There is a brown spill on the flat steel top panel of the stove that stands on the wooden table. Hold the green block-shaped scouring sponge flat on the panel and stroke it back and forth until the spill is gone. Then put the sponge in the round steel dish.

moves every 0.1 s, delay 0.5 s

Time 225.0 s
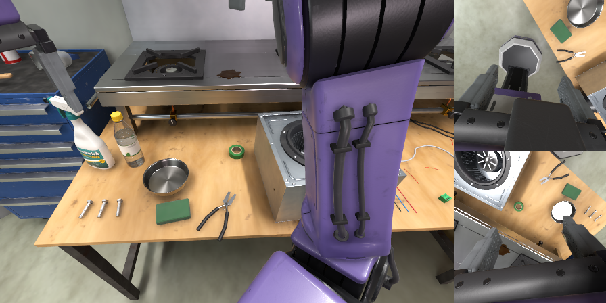C544 R514520361500600500432500426094e521508289 L442540298500600500567500574094e446515220

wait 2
Re507498500
Re512497500
R498506499
R494516498500499500500
R488532496499497499500e477503482
R482547494498494498500e466507477
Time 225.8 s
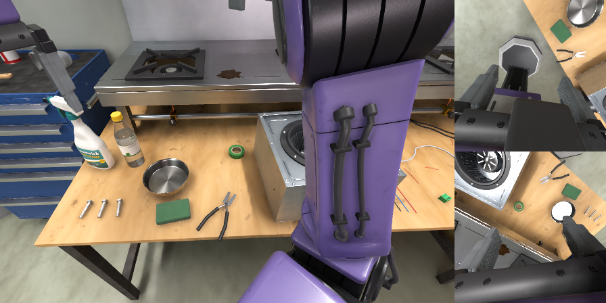C544 R514520361500600500432500426094e522508289 L442540298500600500567500574094e446515220

R478559493497491496500e464509477
R477564492496487494500e467510479
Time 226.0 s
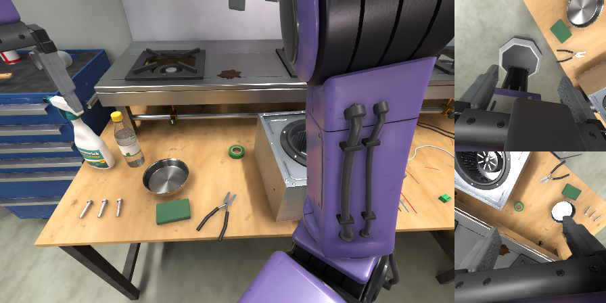C544 R514520361500600500432500426094e524508289 L442540299500600500568500574094e446515220

R477567492495484493500e471510483
R478567492495483492500e481507487
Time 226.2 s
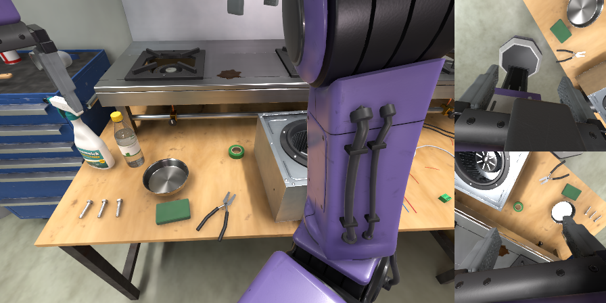C544 R512524360500600500433500426094e521508287 L442540299500600500568500574094e446515220

R478568492495482491500e492503491
R477567492496482491500e499500495
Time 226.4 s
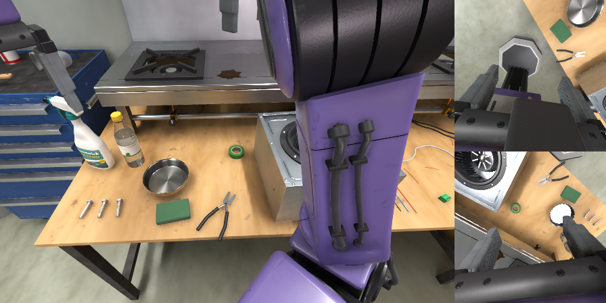C544 R509532359502600498436500423094e515509283 L442540299500600500568500574094e446515220

R477566491496482491500e502499500
R476565489496482491500e504499505
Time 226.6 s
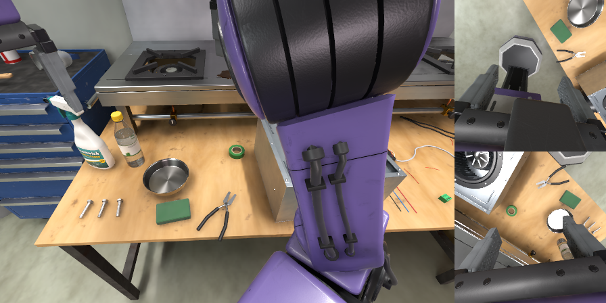C544 R505543358505600496442500418094e511511280 L442540299500600500568500574094e446515220

R474565488497482491500e506498510
R472564486497482491484e502500512
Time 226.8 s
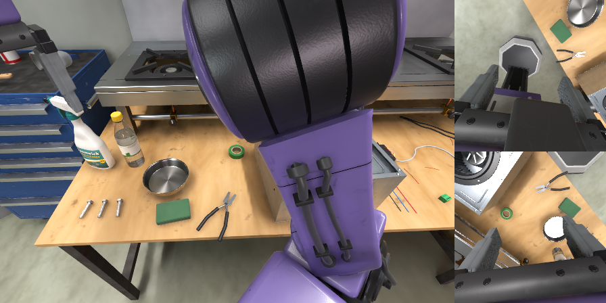C544 R502553357510599494450500413094e508512278 L442540299500600500568500574094e446515220

R471562484498482491500e501501516
R470561482498481491500e495504517
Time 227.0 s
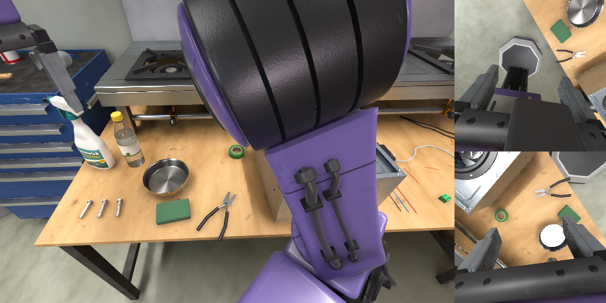C544 R497567355518598493461500408094e509511278 L442540299500600500568500574094e446515220

R469559480499481491500e491507519
R467558479499482491500e487510520
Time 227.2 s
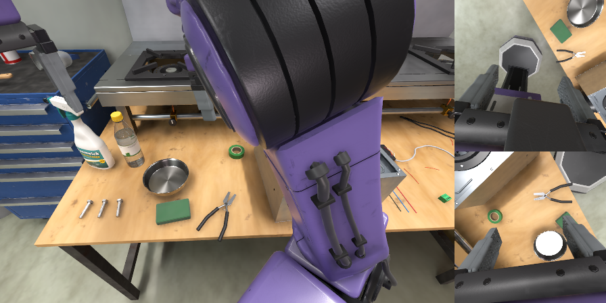C544 R494574354522597492468500405094e509511279 L442540299500600500568500574094e446515220

R466557476500482491500e482513520
R464556475500482491500e481516523
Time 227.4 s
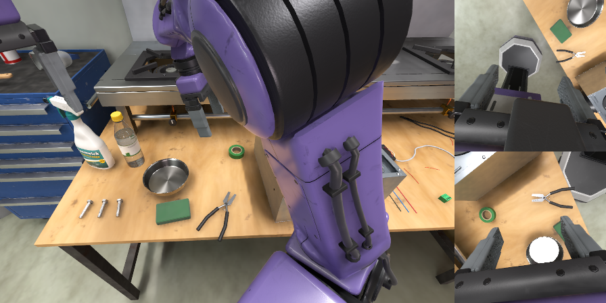C544 R489587351529595494480500402078e509511281 L442540299500600500568500574094e446515220

R463554473500482491500e478519523
R462552471501483492500e475522523
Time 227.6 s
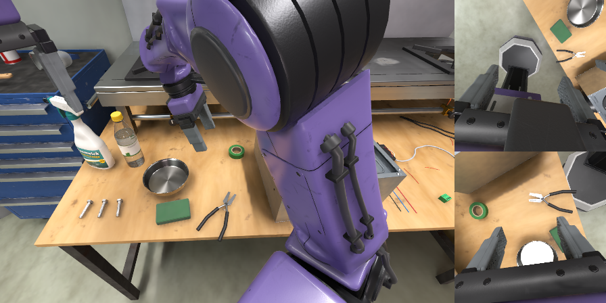C544 R484596348535594496490500401078e508512284 L442540299500600500568500574094e446515220

R464548471501486493500e474524518
R467543473501489496500e476524517
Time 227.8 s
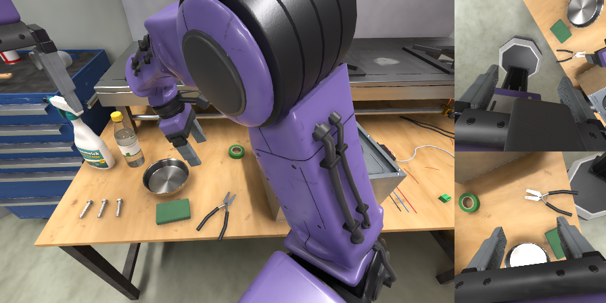C544 R480603346539592499497500400078e505514288 L442540299500600500568500574094e446515220

R472535477e480522514
R478527482500496499500e483518509
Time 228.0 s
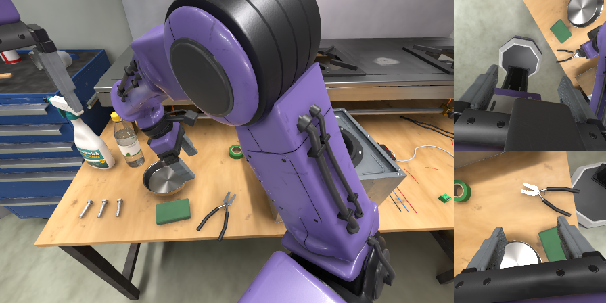C544 R473613340545589504509500400078e502517291 L442540299500600500568500574094e446515220

R485518487
hold
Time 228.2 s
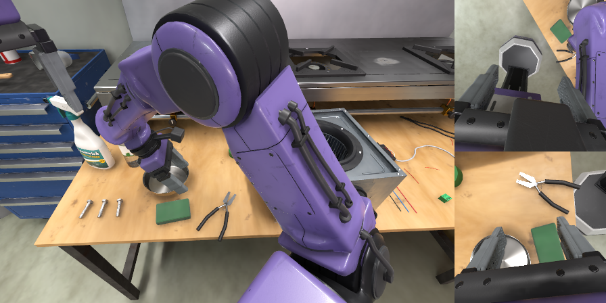C544 R467621336548587508517500401078e498521295 L442540299500600500568500574094e446515220

hold
R499501499
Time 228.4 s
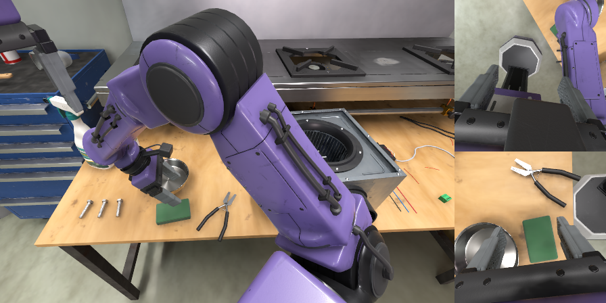C544 R464626333549587510520500402078e494525297 L442540299500600500568500574094e446515220

hold
hold
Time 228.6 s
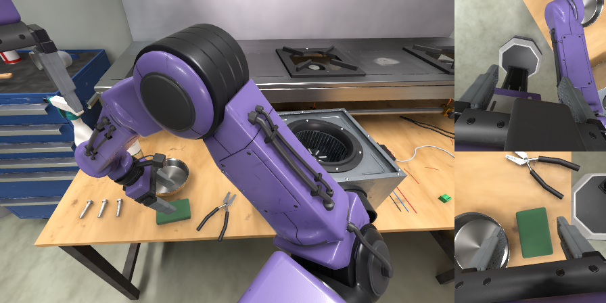C544 R461630330549586511522500402078e492527298 L442540299500600500568500574094e446515220

R507510501504500501500e501500502
R512520501507500502500e501501503
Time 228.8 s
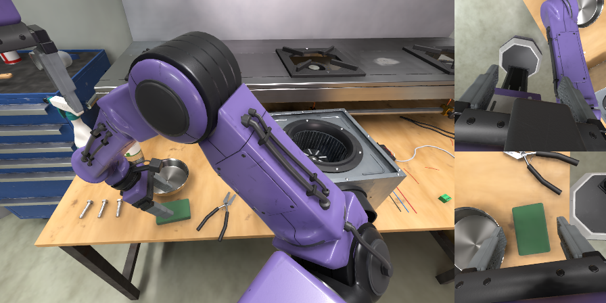C544 R460630330549586511522500402078e491528298 L442540299500600500568500574094e446515220

R512528500508500502500e497505503
R508529499506500502500e495509507
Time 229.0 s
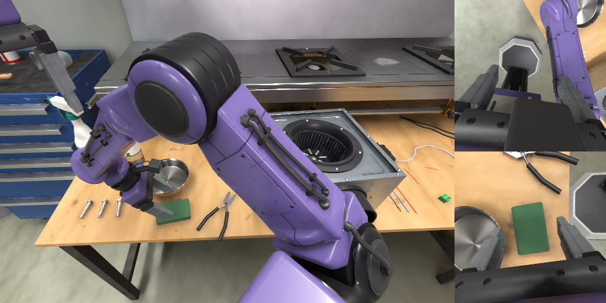C544 R460630330549587511522500402078e491528298 L442540299500600500568500574094e446515220

R503525498504500501500e494511509
R501521497501500500494e496511512
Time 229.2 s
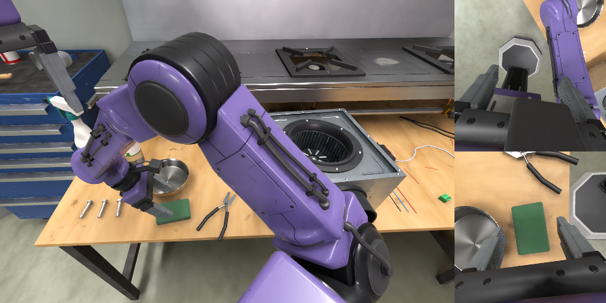C544 R460631330549587511522500402078e491528298 L442540299500600500568500574094e446515220

R501515496496500499500e499510516
R501511496492500498500
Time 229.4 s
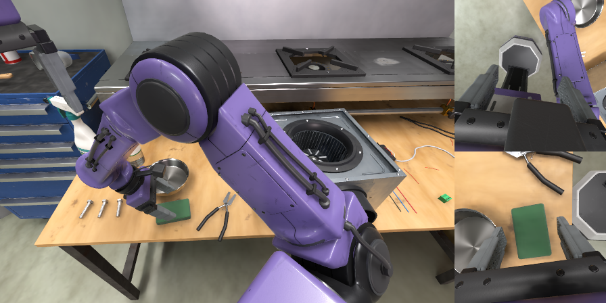C544 R463636330548586516522506403078e491528299 L442540299500600500568500574094e446515220

R501507497492500499500
R501504498494500499500
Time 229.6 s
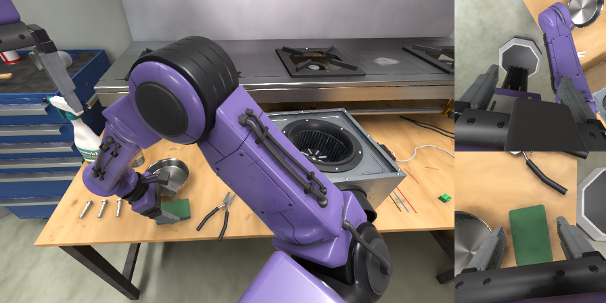C544 R463639330547586517522508403078e490530300 L442540299500600500568500574094e446515220

hold
R501501499499500500476
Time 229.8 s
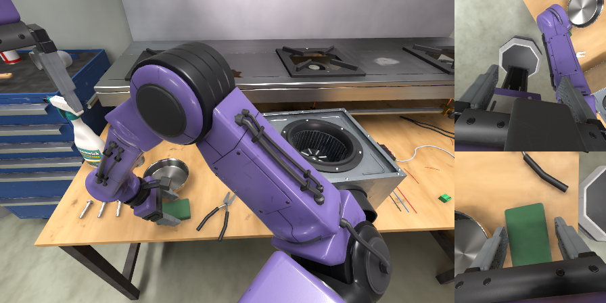C544 R463642329548586516522506403072e490531302 L442540299500600500568500574094e446515220

hold
hold
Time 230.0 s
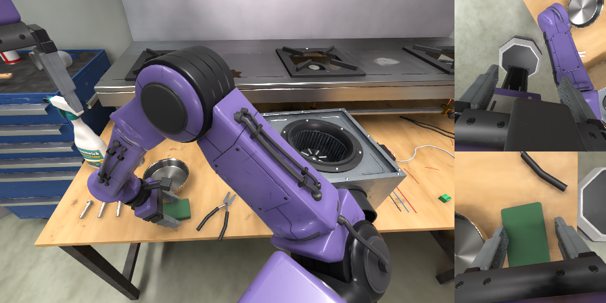C544 R463643329549586513522503402072e490533305 L442540299500600500568500574094e446515220

R501502499499500500497
hold
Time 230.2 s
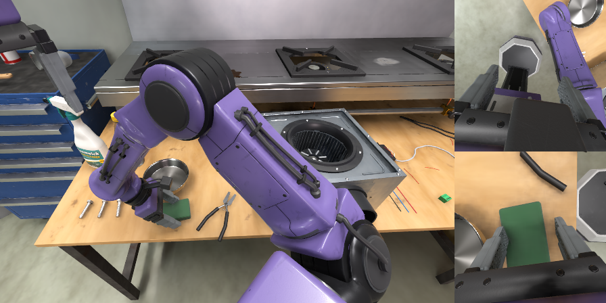C544 R463643329549587511522501402072e490533305 L442540299500600500568500574094e446515220

hold
R500500499
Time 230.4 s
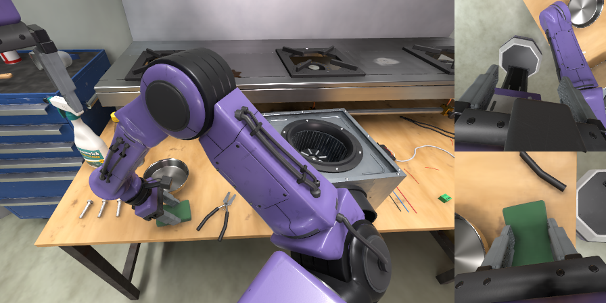C544 R464643329549587511522501402049e490533306 L442540299500600500568500574094e446515220

R500492499
R500481500
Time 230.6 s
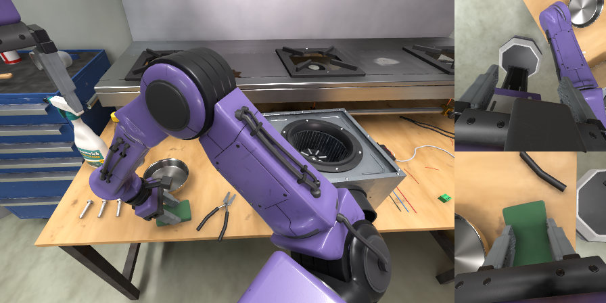C544 R464643329548587511522501402046e490533306 L442540299500600500568500574094e446515220

R500467505
R500457511500500499503
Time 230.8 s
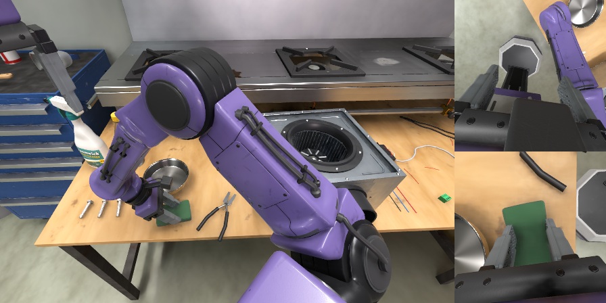C544 R464643329548587511522501402046e490533306 L442540299500600500568500574094e446515220

R500464510
R500478507
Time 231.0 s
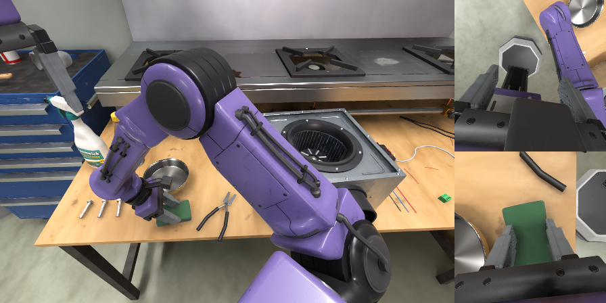C544 R464642329548587511522500402046e490533306 L442540299500600500568500574094e446515220

hold
hold
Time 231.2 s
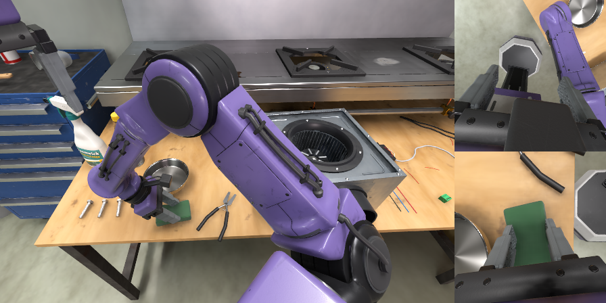C544 R464637329548587511522500402047e492531305 L442540299500600500568500574094e446515220

hold
hold
